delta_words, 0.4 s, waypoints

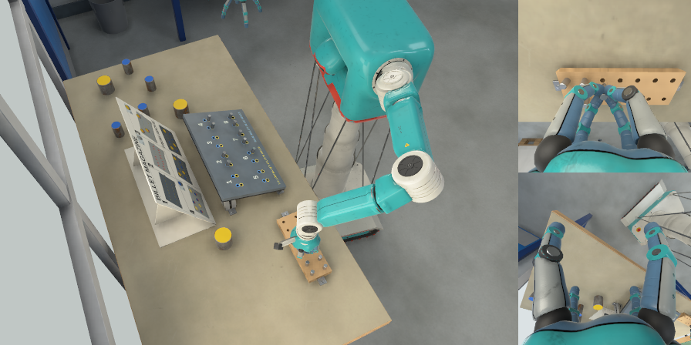R -64 1088 1428, 0 100 0, 26 0 -97, 126, tips 0 -73 123, 72 0 123, 0 72 123, -72 0 123. L 135 1238 521, 0 100 0, -94 0 34, 7, tips 0 8 123, 9 0 123, 0 -12 123, -10 0 123. Base. Camera 1303, 0 84 54, 100 0 0

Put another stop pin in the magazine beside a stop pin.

R near 1 L left 20 up 16 away 62 tipaway 0 close 7t500489493i483500489m500518490r516500490 B500500500
